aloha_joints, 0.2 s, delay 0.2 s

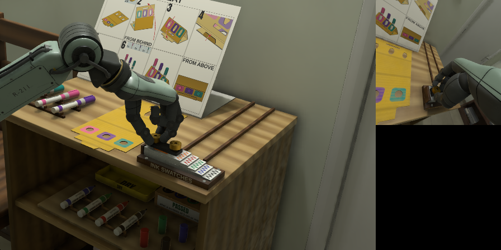R joints 30 -5 128 10 -77 -11, 509 -188 59, 17 -5 -98, 94 -29 18, 11, tips 12 40 147, 32 70 150, 6 70 149, -14 52 67. Torso joints 583. Camera -122 -898 537, 65 63 -43, 73 -68 9
[0.531, -0.081, 2.228, 0.172, -1.337, -0.197, 0.10, 0.012, 0.040, 0.147, 0.032, 0.070, 0.150, 0.006, 0.070, 0.149, -0.014, 0.052, 0.067, 0.583]

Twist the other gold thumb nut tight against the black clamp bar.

[0.531, -0.078, 2.233, 0.176, -1.346, -0.198, 0.12, 0.011, 0.038, 0.147, 0.032, 0.071, 0.149, 0.006, 0.073, 0.149, -0.014, 0.051, 0.067, 0.583]
